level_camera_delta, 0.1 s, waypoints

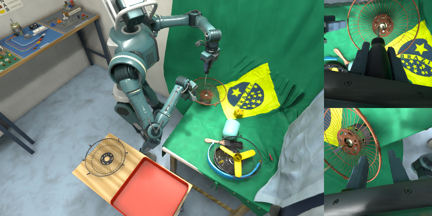R 159 916 812, 36 89 29, -70 46 -55, 35. L 246 763 902, 0 100 -1, 77 1 64, 29. Base. Camera 1820, -3 78 62, 100 4 0

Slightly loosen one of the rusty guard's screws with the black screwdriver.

R509528509500500500500 L500524500500500500471 B500500500
